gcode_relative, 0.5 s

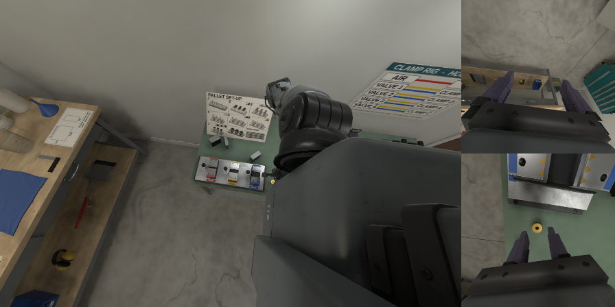R -59 -285 73, 0 0 -100, 34 -94 0, 39. L 336 423 304, 36 22 -91, -14 97 18, 94. Base. Head -80 69. Camera 170 -55 998, 6 -36 -93, -98 -17 0

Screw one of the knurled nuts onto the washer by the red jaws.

T1 G91 G1 X-5.1 Y0.1 Z-32.7 A0.0 B-0.1 C0.5 S39.1
